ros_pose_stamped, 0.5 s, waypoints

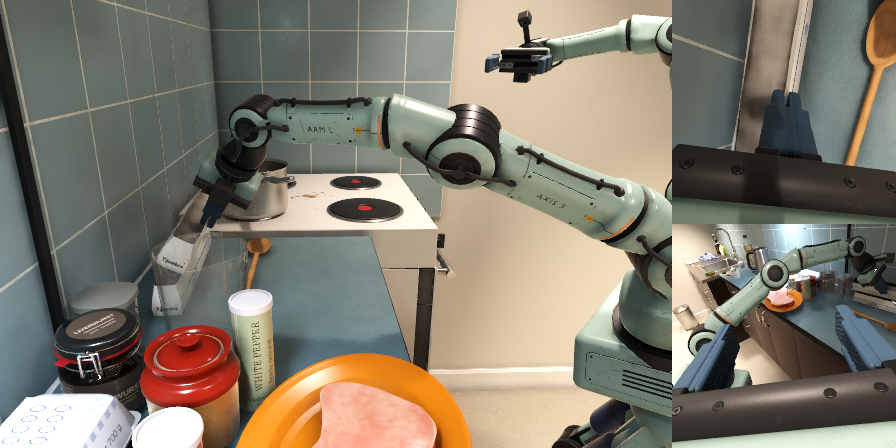R 318 -82 1262, -19 98 -11, 98 20 1, 94. L 591 496 1009, 61 4 -79, -58 -65 -48, 3. Camera -114 935 1274, 64 -70 -33, -74 -68 0
right_pose: {position: {x: 0.3179, y: -0.0825, z: 1.2615}, orientation: {x: -0.468, y: -0.578, z: -0.428, w: 0.514}}
right_gripper: {position: 0.0940}
left_pose: {position: {x: 0.5911, y: 0.4964, z: 1.0089}, orientation: {x: -0.865, y: 0.387, z: -0.282, w: 0.151}}
left_gripper: {position: 0.0025}

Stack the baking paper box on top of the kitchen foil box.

right_pose: {position: {x: 0.3181, y: -0.0827, z: 1.2613}, orientation: {x: -0.468, y: -0.578, z: -0.428, w: 0.514}}
left_pose: {position: {x: 0.5916, y: 0.4984, z: 1.0052}, orientation: {x: -0.864, y: 0.388, z: -0.282, w: 0.155}}
left_gripper: {position: 0.0000}
